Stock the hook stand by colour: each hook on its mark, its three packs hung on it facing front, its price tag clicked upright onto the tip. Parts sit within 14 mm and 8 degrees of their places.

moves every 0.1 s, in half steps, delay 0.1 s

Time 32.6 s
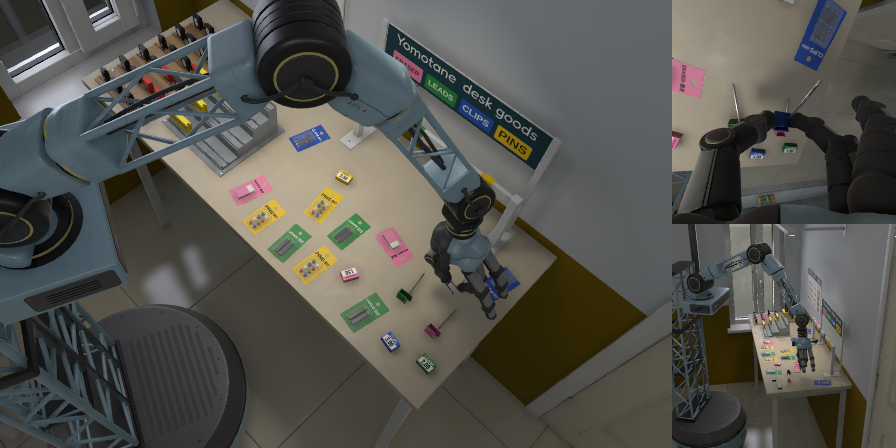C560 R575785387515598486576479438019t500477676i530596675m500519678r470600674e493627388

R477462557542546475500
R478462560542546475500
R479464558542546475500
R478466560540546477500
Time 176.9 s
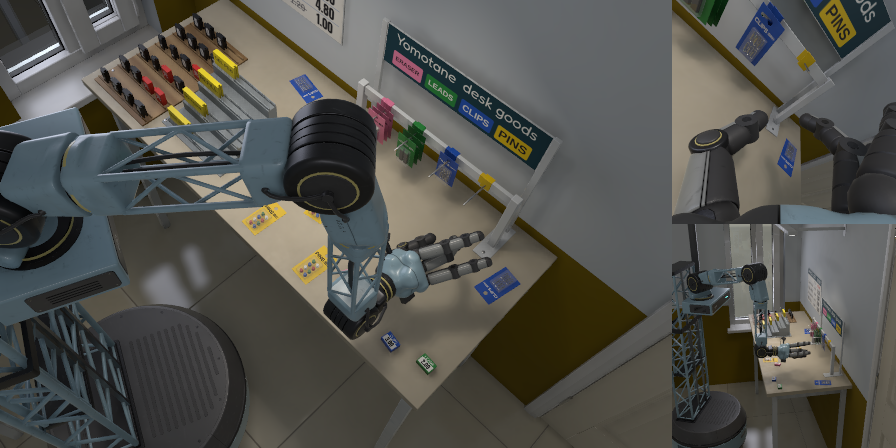C560 R568779402572519567556428460042t500466676i530625657m500531678r470625657e504653364

R523496443446482472500
R524496448447482475500
R526498455447480475500
R527498461446478477500
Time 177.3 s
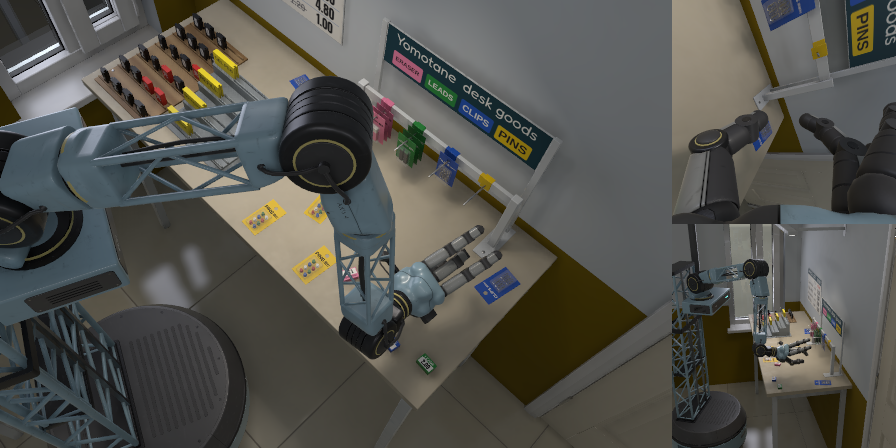C560 R573779391568530567542409498042t500466676i530625657m500531678r470625657e503648370

R530500467444476478500e493484556
R533500474445474481500
R534504480447472482500
R536504484447470485500
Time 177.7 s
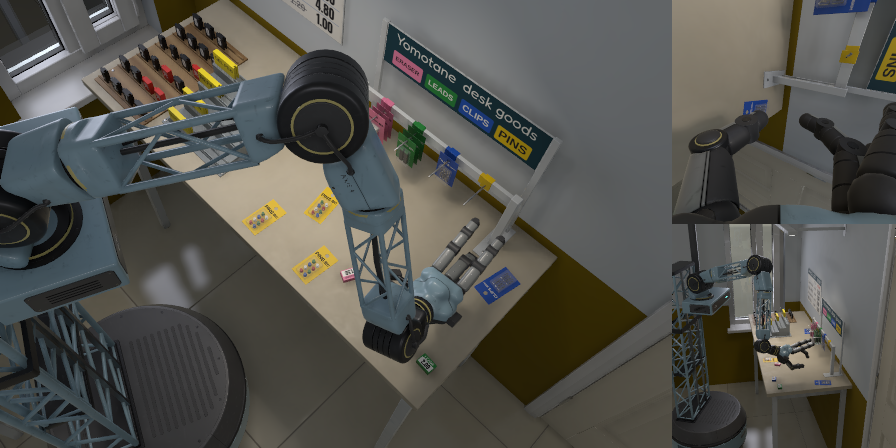C560 R579779384561546564524412540042t500466676i530625657m500531678r470625657e501645379

R538508490446468487500
R540510499448466488500
R541514504448464491500
R544518506449462493500
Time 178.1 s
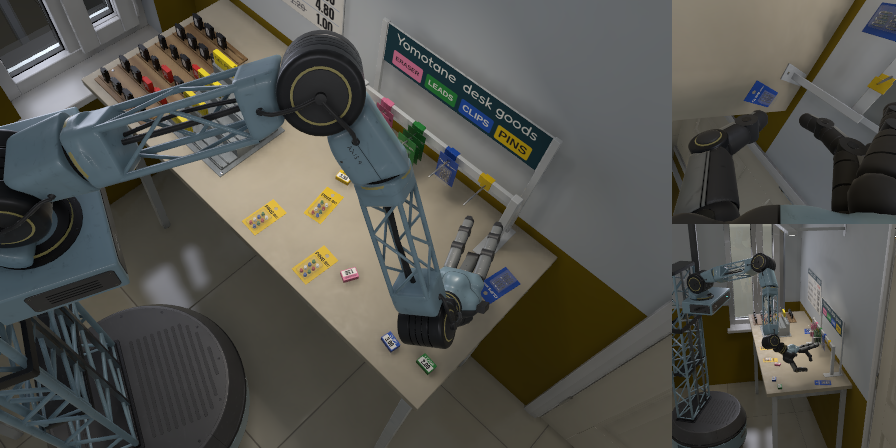C560 R587781383552563558502432573042t500466676i530625657m500531678r470625657e500646390

R544522514449460496500
R547526520451460497500e494544571
R549528527452460498500
R550534533453462501500
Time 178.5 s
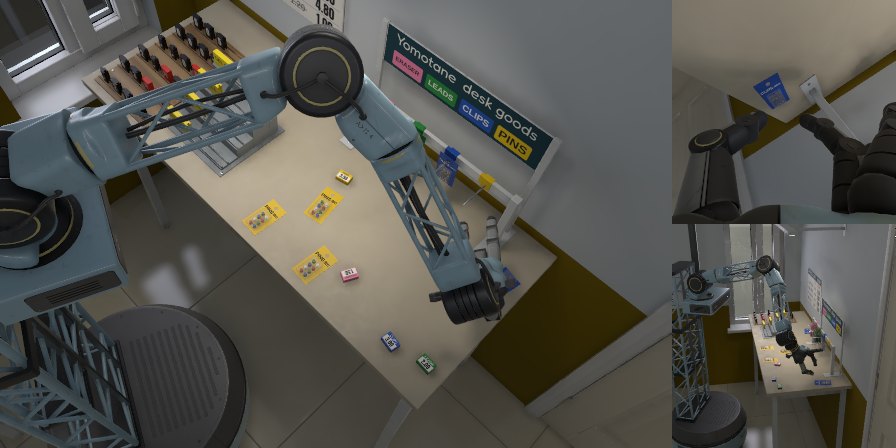C560 R596786386539580546476461589042t500466676i530625657m500531678r470625657e499652402

R546536535456464504500
R544534535461468504500
R537530531469474503500
R529528528473478503500
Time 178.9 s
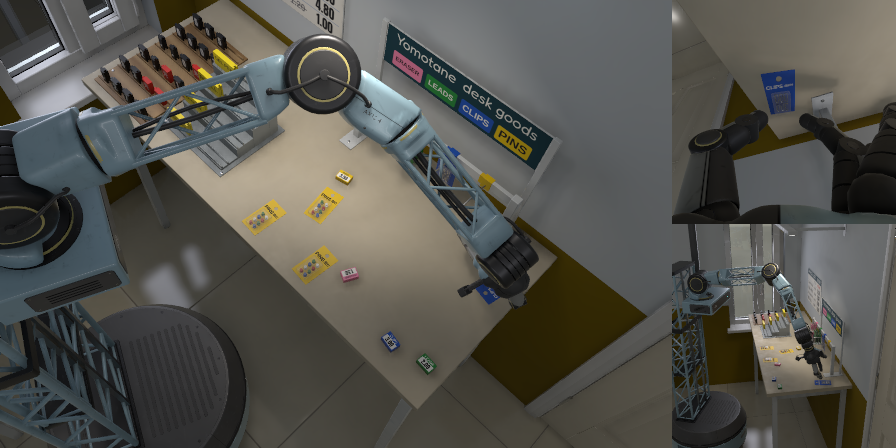C560 R604793392528591531456484588042t500466676i530625657m500531678r470625657e499666414

R521522522481484503500
R516516516487490501500
R509508508493496500500
hold
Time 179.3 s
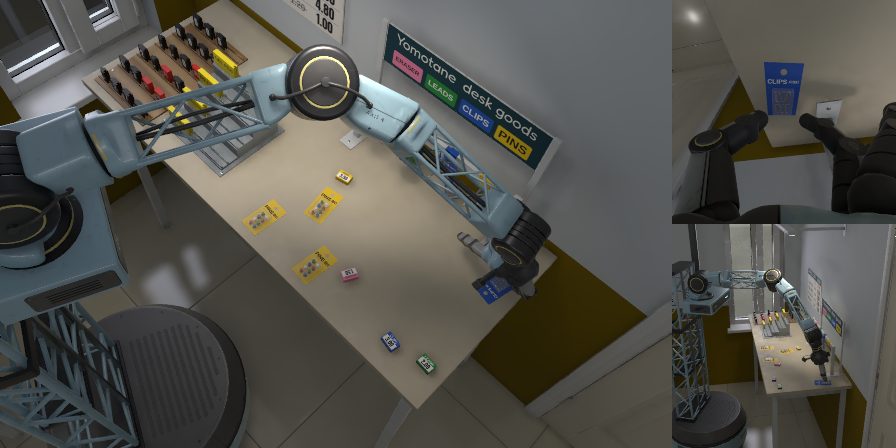C560 R609798396522595520445496583042t500466676i530625657m500531678r470625657e499676418

hold
hold
hold
hold
R503512500
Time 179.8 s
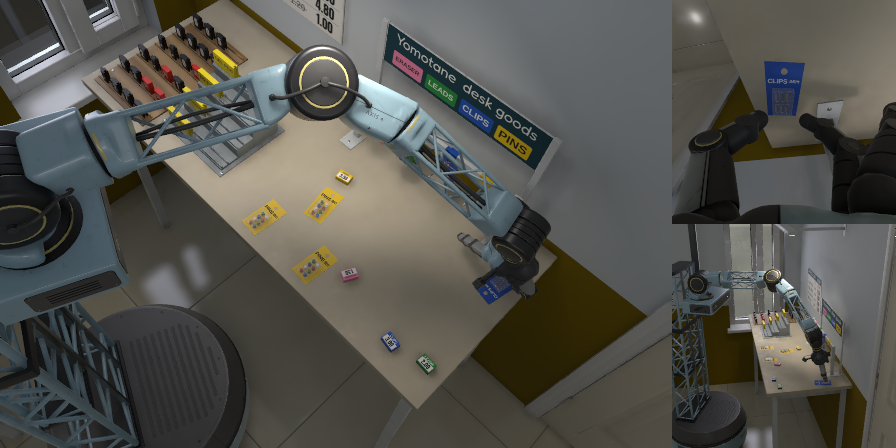C560 R609798397522596519445496583042t500466676i530625657m500531678r470625657e498677418

R506526499
R506536499
R503534502t500501500m500499500
R500528500t500502500i500499501m500497500r500499500
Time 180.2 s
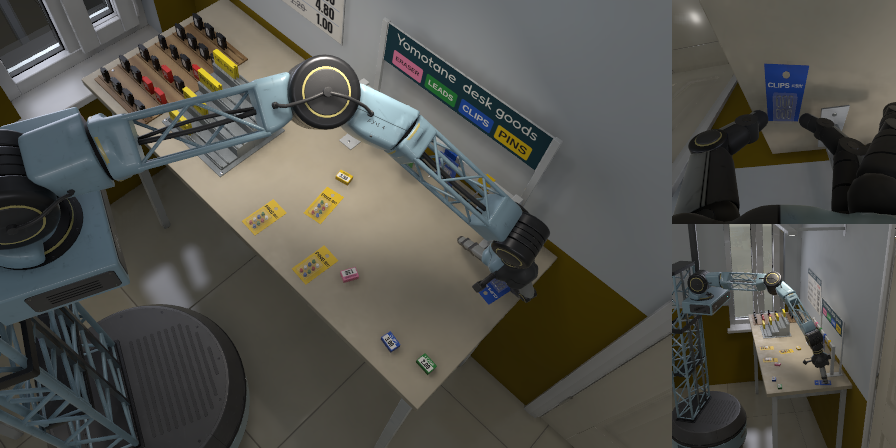C560 R610803397522596519445496583042t500466676i530625657m500531678r470625657e499680417

R500520500501500498500t500505499i500495505m500493498r500497503
R501512498t500500501i500501500m500500501r500500499
Rt500500501i500501499
Rt500499501m500503501
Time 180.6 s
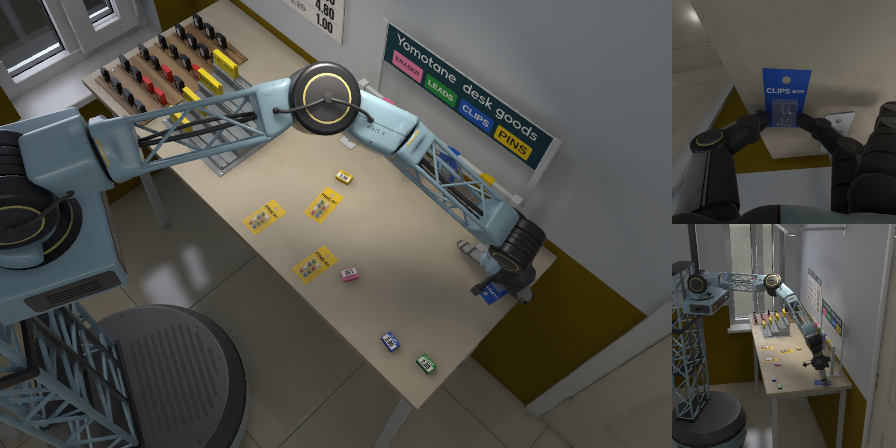C560 R610806396523595519445497583037t500468675i530623658m500528677r470623659e500683416

Rr500505496
R499506502t500500501m500498500r500505496
R499502502t500504500m500495500
R499500502
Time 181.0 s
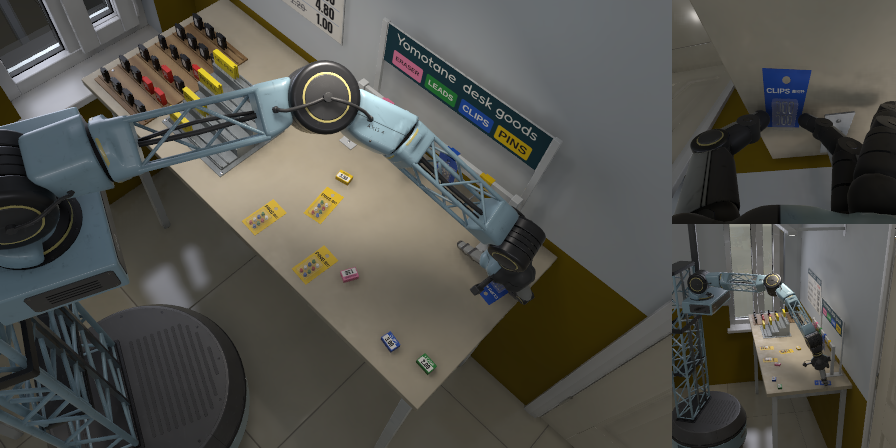C560 R610806397523595519445497583038t500468676i530622660m500529678r470623658e500683417

R500500500t500505500m500495500
Rt500505500m500495500
Rt500499500m500499500
Rt500502499i500502498m500495498r500499501
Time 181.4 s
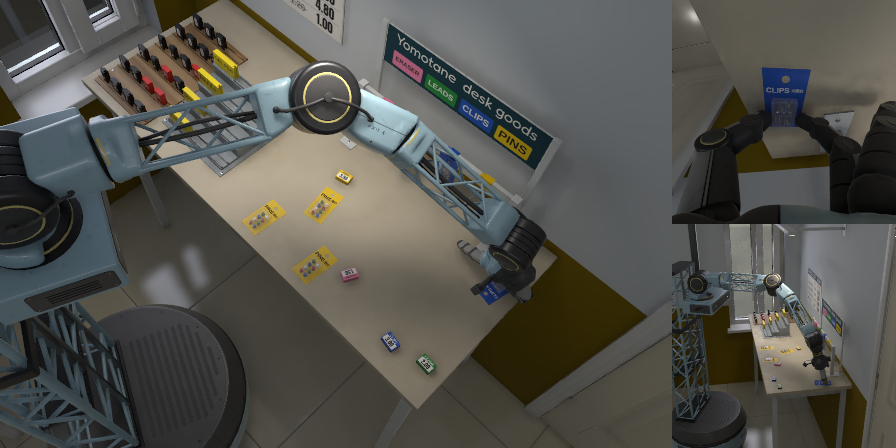C560 R610806397523595519445496583031t500472676i530622660m500525678r470625657e500683416

R500496500t500505498i500499501m500490496r500496504
R498478499t500508498i500494505m500487496r500492506
R495458497503504502500i500492506m500489497r500492507
R482452487511510505500t500509498i500491507r500492506
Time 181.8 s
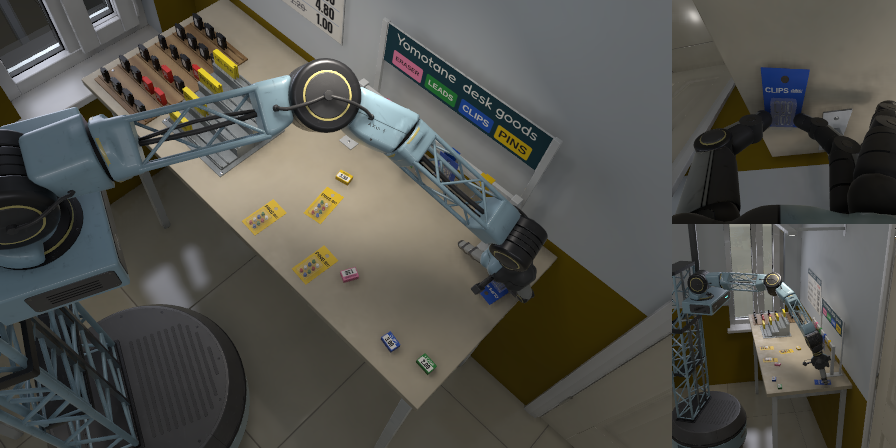C560 R610803397523595520445496583028t500472676i530618663m500523677r470619662e499682417

R470462477519518511500i500493505m500489497r500492506
R462474471526526515500i500492505r500491506
R455482474531534519500i500496503m500488496
R451486483536540522500i500495503r500501499
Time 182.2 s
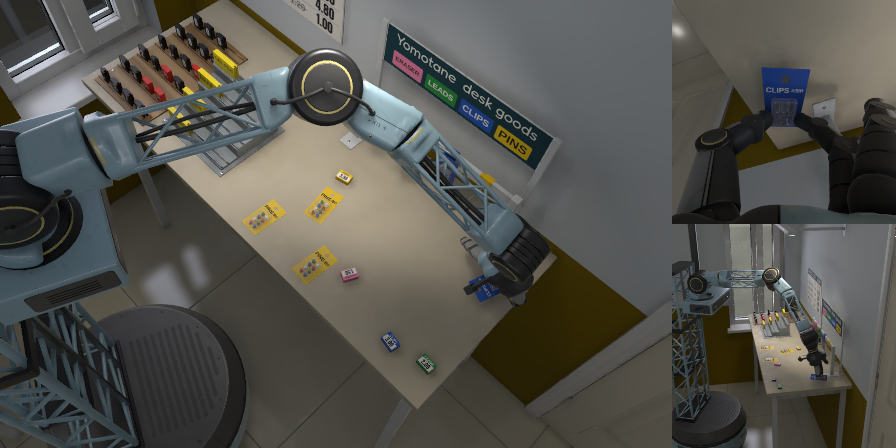C560 R604796392519594530458480589028t500473676i530608670m500524678r470606672e500673413

R448486488538544526500i500495503
R450486495538546529500i500498501r500505497
R453488501537546531500i500498501
R454490507537548531500i500498501
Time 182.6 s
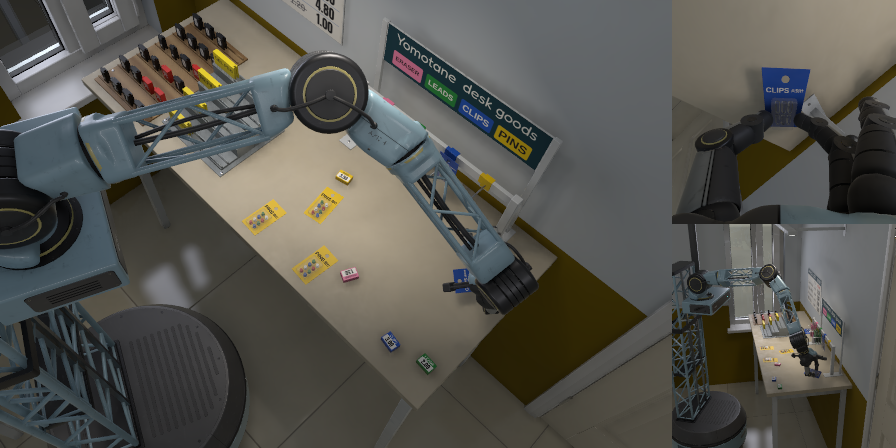C560 R594793390515587547493453588028t500473676i530604672m500524678r470604673e502666405

R455490512536548532500
R456492518536548532500
R458490522534546531500i500497501
R457492524534546531500
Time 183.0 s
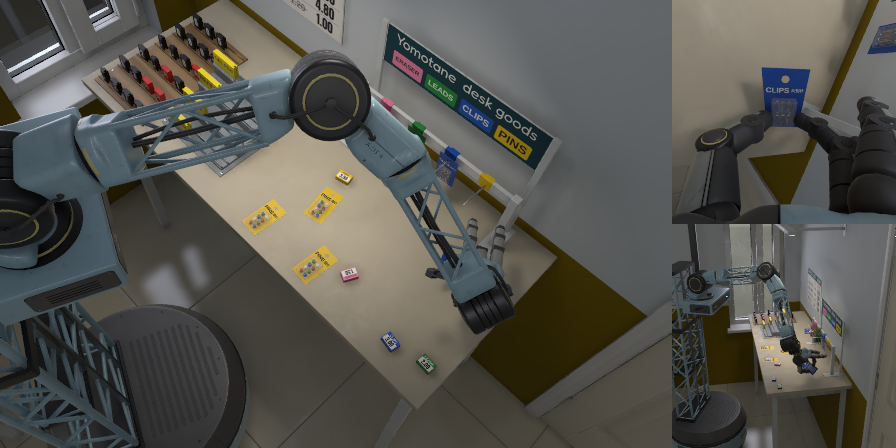C560 R585791394517576562533436569028t500473676i530602673m500524678r470608670e503661399

R460490526536546532500
R459492530536546532500i500496502
R460494533536546532500
R460492536537544531500
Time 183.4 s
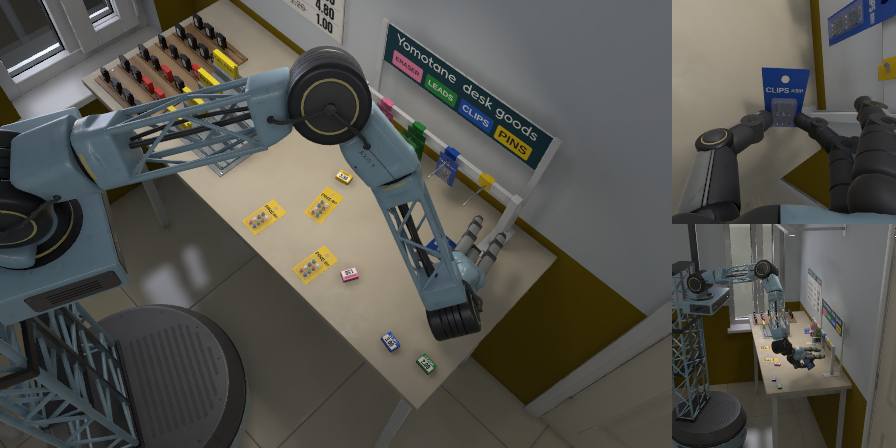C560 R577789399524564573566434536028t500473676i530599675m500524678r470608670e502656394

R459492537538544529500
R460494540538544529500
R462492544538544529500
R461492549541542529500
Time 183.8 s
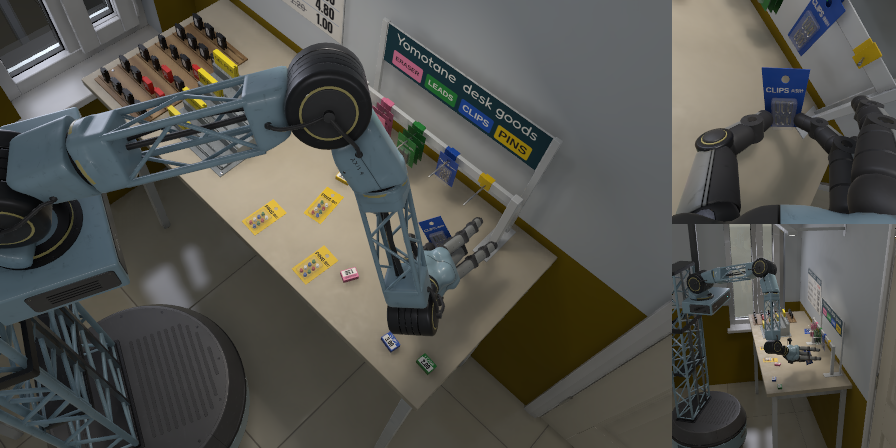C560 R569787407537550579584446495028t500473676i530596676m500524678r470608670e502652390

R461494549543542525500
R462494551544542524500e504504481
R462492554544542521500e504506488
R464492555542538517500
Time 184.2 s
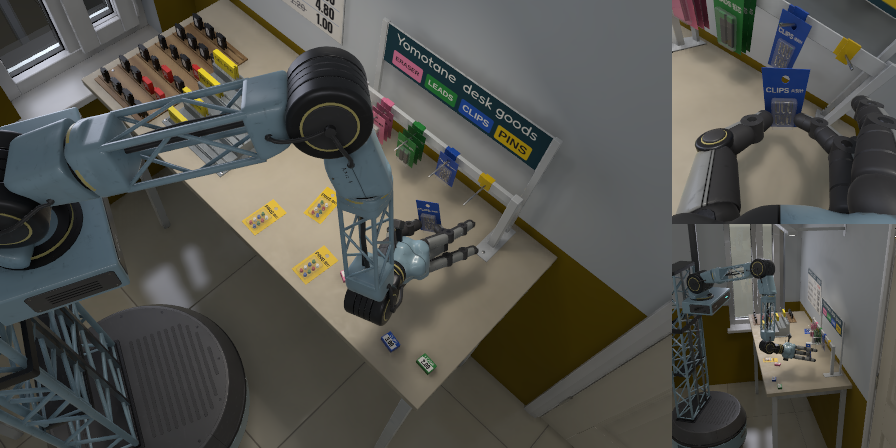C560 R562785417553534577584469455028t500473676i530596676m500524678r470608670e502650385

R467494550539534515500
R474496541534528511500
R479496534529522508500
R485496529521516505500
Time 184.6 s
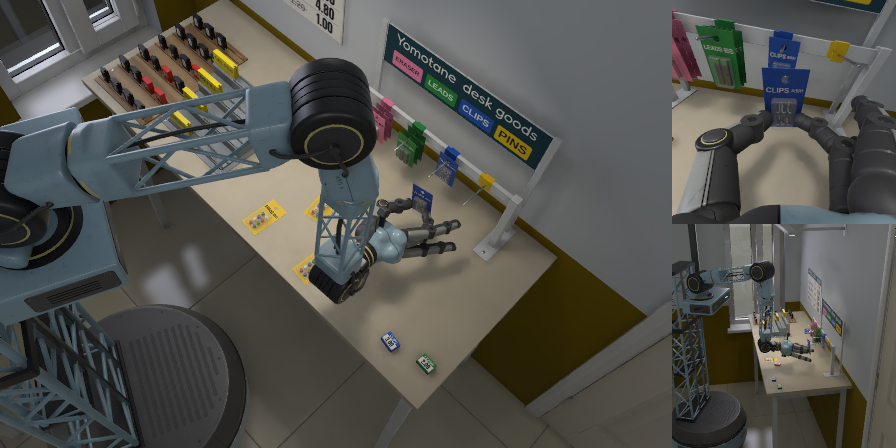C560 R556784426568521570573492432028t500473676i530596676m500524678r470608670e504653383

R489496519515510503500
hold
R498500503
hold
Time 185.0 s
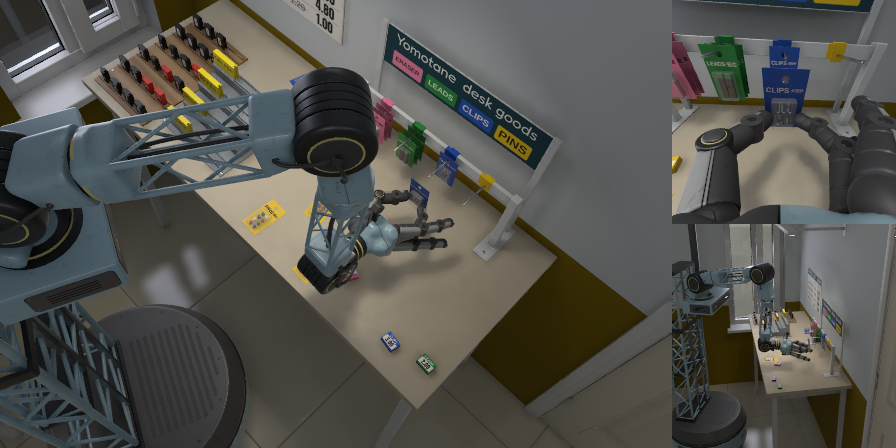C560 R554783430572517567568500427028t500473676i530596676m500524678r470608670e504656381

hold
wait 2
R507488507
R515476513503502500500
R517474517
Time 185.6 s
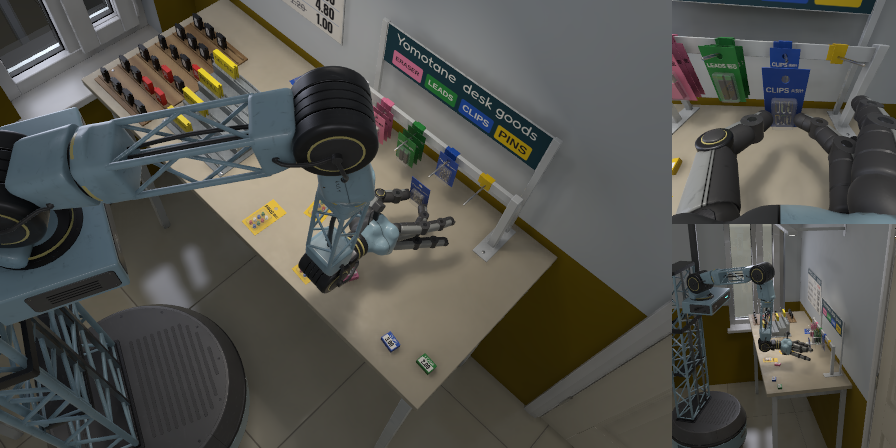C560 R555782431572516568569500427028t500473676i530596676m500524678r470608670e504656381

R517484517
R519492518
R519498518e497498518
R523502523
